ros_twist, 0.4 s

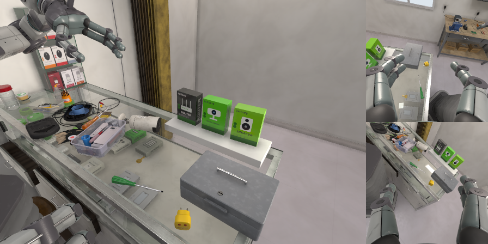R 369 -220 365, 24 83 -51, 91 -1 41, 126, tips 0 -75 146, 12 74 147, -12 74 147. L 401 181 438, 63 -56 -53, -63 -77 6, 94, tips 0 58 146, 12 -53 147, -12 -53 147. Camera 504 -313 539, 15 84 -52, 98 -17 0

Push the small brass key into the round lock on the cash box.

right_twist: {linear: {x: 0.000, y: 0.000, z: 0.000}, angular: {x: 0.00, y: 0.00, z: 0.00}}
right_gripper: {position: 0.126}
right_thumb: {thumb_x: 0.000, thumb_y: 0.000, thumb_z: 0.000}
right_index: {index_x: 0.000, index_y: 0.000, index_z: 0.000}
right_middle: {middle_x: 0.000, middle_y: 0.000, middle_z: 0.000}
left_twist: {linear: {x: 0.011, y: 0.033, z: -0.113}, angular: {x: -0.53, y: 0.75, z: 0.80}}
left_gripper: {position: 0.065}
left_thumb: {thumb_x: 0.000, thumb_y: -0.027, thumb_z: 0.001}
left_index: {index_x: 0.000, index_y: 0.038, index_z: -0.034}
left_middle: {middle_x: 0.000, middle_y: 0.038, middle_z: -0.034}
